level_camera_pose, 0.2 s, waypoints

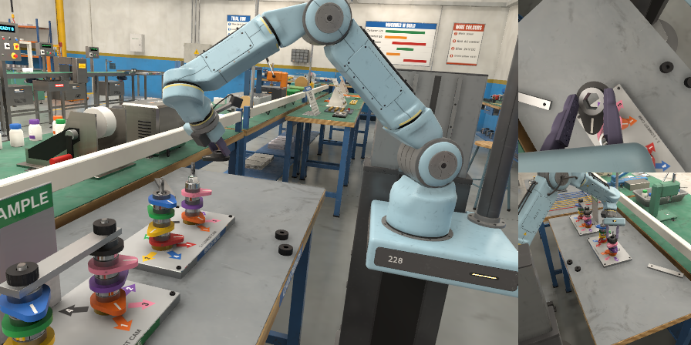R -72 215 936, 44 77 47, 73 0 -68, 34. Camera 404, 2 27 96, 100 -6 0
R482554484544577547573500432034

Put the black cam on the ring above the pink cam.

R474549476553577537557500418024
